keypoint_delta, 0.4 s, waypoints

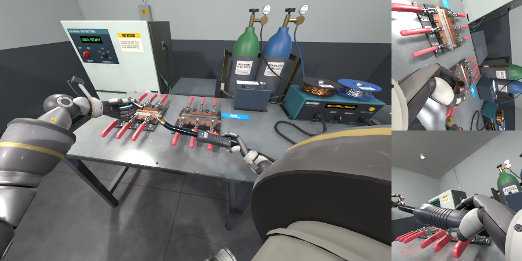R 116 409 409, -93 20 30, 12 -61 78, 34, tips 12 15 105, 18 64 105, 3 60 105, -10 57 102, -23 58 92. L -244 247 466, 91 -2 41, 27 -73 -62, 14, tips 13 -24 104, 20 -50 105, 4 -52 105, -11 -47 102, -23 -48 92. Head -36 40. Camera 541, 0 64 77, 100 0 0

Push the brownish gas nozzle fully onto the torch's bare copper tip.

R501500502499487507495505483t507544479i499476492m501487496r500495498l500500500 L513509504504517490514497472t503469486i497514494m500511495r501505498l500500500
